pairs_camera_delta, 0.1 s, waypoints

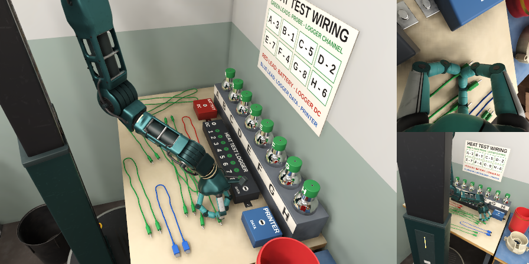R 62 266 903, 14 97 22, -69 26 -68, 6, tips 0 -15 136, 4 2 132, -13 7 137. Base. Camera 797, 1 -76 -65

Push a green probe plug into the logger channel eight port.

position x=-2 y=-4 z=-1 rotation rx=+0.6 ry=+0.2 rz=-0.3 grip=-6 thumb thumb_x=+0 thumb_y=+17 thumb_z=-14 index index_x=-12 index_y=-7 index_z=-7 middle middle_x=+21 middle_y=-13 middle_z=-22 | base forward=+0 left=+0 turn_left=+0.0
